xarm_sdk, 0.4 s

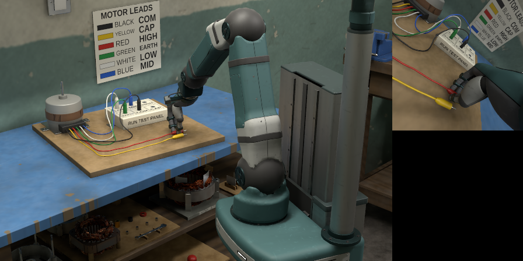R 81 -514 33, -2 0 -100, 4 -100 0, 7, tips 15 34 124, 24 55 125, 6 57 125. Base. Camera 706 1190 760, -35 -86 -37, -93 38 0
arm.set_servo_cartesian([80.5, -514.2, 32.8, 179.9, 1.1, 2.2])
arm.set_gripper_position(58)
arm.move_thumb(14.9, 34.4, 124.2)
arm.move_index(24.0, 55.1, 125.1)
arm.move_middle(6.2, 56.7, 124.8)
base.move(0.0, 0.0, 0.0)

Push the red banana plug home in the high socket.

arm.set_servo_cartesian([80.4, -516.6, 72.8, 176.7, -3.0, -3.1])
arm.set_gripper_position(0)
arm.move_thumb(18.0, 60.0, 113.7)
arm.move_index(21.4, 43.4, 120.3)
arm.move_middle(5.5, 45.8, 119.7)
base.move(0.1, 0.0, 0.0)
